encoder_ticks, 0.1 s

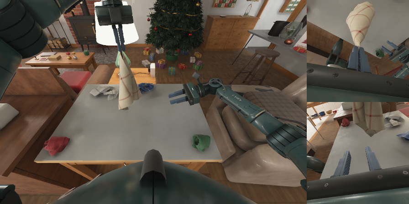R joints 50 36 -53 71 -52 71 -84, 521 -92 931, -8 95 -31, 100 8 0, 36. L joints 111 8 -93 35 -68 115 51, 558 121 1163, -20 -7 -98, 33 -94 0, 2. Torso joints 390. Base. Head 0 45. Camera 111 0 1320, 71 0 -71, 0 -100 0
2622,2459,1449,2857,1459,2856,1093,36,3311,2141,991,2449,1275,3359,2632,2,390,0,0,2048,2048,2561

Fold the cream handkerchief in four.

2607,2446,1456,2849,1470,2852,1075,36,3322,2150,997,2479,1276,3366,2604,3,390,0,0,2048,2048,2561
